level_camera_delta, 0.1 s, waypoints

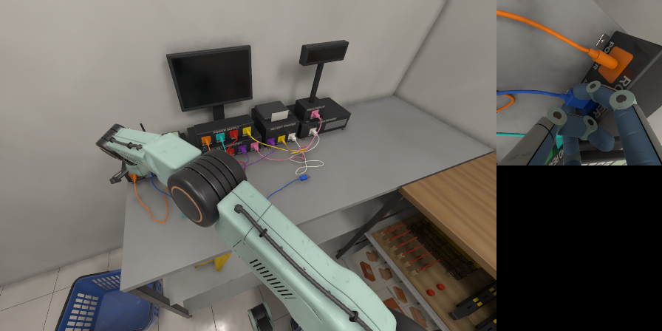R -378 562 490, -13 91 38, -33 -40 85, 24, tips 0 29 102, 15 -8 142, -13 -9 141. Base. Head -21 47. Camera 603, 0 73 68, 100 0 0

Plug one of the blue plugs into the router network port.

R502500498500500500483t500500500i474504489m523506491 B500501500 E503500
